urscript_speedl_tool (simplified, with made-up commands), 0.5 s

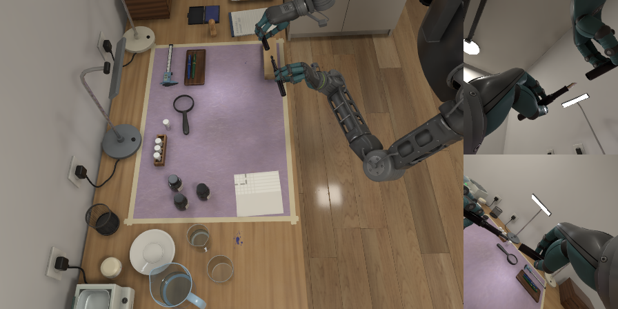R 44 959 960, -55 83 -2, -78 -53 -33, 13, tips 14 33 124, 24 61 125, 6 60 125, -10 43 55. L 88 991 805, -97 1 -23, -3 98 18, 12, tips 16 -33 124, 25 -59 126, 6 -60 126, -10 -43 56. Base. Camera 1243, -6 88 47, 100 7 0

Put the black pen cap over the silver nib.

right: speedl(in_tool([0.014, 0.002, -0.007, -0.04, -0.04, 0.03]), a=5)
right: rq_move(254)
right: set_thumb([0.000, 0.000, 0.000])
right: set_index([0.000, 0.000, 0.000])
right: set_middle([0.000, 0.000, 0.000])
right: set_ring([0.000, 0.000, 0.000])
left: speedl(in_tool([0.000, 0.000, 0.000, 0.00, 0.00, 0.00]), a=5)
left: rq_move(254)
left: set_thumb([0.000, 0.000, 0.000])
left: set_index([0.000, 0.000, 0.000])
left: set_middle([0.000, 0.000, 0.000])
left: set_ring([0.000, 0.000, 0.000])
set_base([0.000, 0.000, 0.000])
